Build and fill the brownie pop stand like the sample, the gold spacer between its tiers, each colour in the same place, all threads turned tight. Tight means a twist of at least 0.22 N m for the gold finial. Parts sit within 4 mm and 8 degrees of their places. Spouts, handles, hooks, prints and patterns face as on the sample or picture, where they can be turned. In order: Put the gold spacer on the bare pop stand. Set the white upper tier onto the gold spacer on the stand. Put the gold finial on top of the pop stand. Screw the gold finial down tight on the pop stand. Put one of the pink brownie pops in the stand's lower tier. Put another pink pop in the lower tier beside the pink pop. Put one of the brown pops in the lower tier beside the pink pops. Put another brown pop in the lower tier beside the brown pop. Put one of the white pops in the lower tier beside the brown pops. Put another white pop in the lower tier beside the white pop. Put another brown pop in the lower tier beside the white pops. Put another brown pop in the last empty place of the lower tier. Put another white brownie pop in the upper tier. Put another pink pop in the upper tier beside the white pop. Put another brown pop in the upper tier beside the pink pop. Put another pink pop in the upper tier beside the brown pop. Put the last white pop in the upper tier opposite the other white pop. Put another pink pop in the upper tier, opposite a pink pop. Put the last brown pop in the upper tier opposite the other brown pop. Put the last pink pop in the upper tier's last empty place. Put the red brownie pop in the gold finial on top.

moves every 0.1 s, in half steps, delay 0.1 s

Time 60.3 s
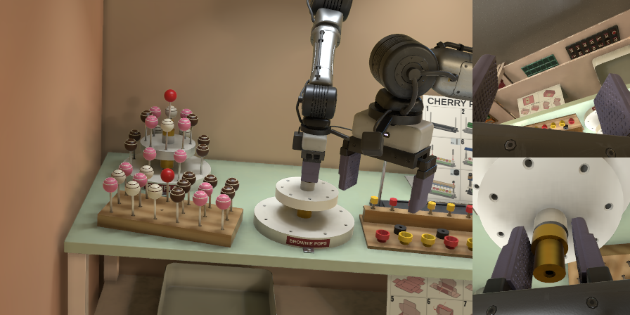C520 R558646639499600500509500400039e562550703 L560589478500600500421500561094e641546491

R499500498501388497500
R500500500502388499500
R500500500500386500500
R502500499499386498500
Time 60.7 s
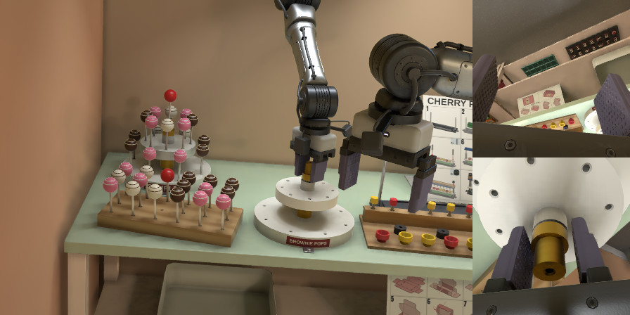C520 R558646639500600500572500431039e547548701 L560589478500600500421500561094e641546491

R499500498499388498500
R498500501500388500500
R501500502500386500500
R500500500500386500500
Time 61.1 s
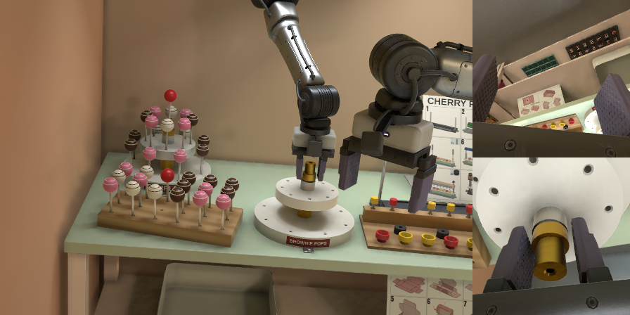C520 R558646639500600500600500506039e532546695 L560589478500600500421500561094e641546491

R499500498500386500500
R500500500500386500500
R500498500500386500500
R500500500502388499500
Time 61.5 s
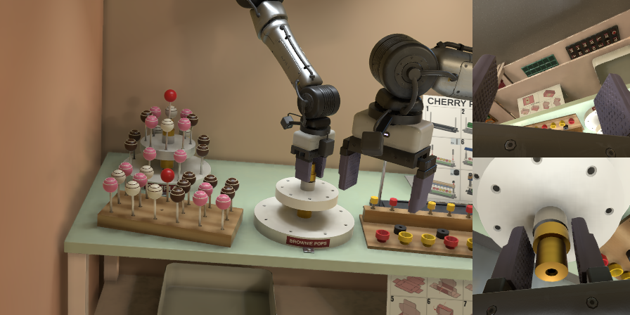C520 R558646639500600500563500578039e522546688 L560589478500600500421500561094e641546491

R500500500502386499500
R500500500499386498500
R500500500499386498500
R500500500500386500500
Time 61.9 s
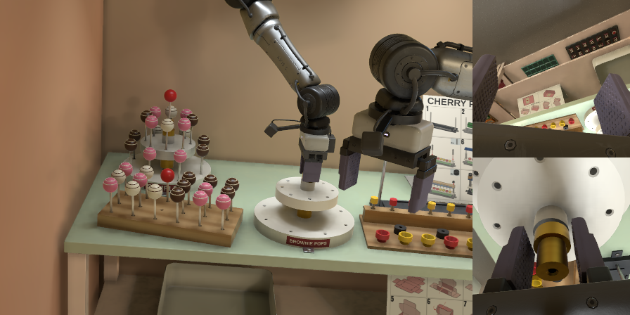C520 R558646639500600500486500599039e515545681 L560589478500600500421500561094e641546491

R499500498500388500500e471498462
R500500500500402500500
R500500500500442500500
R501500502500478500500
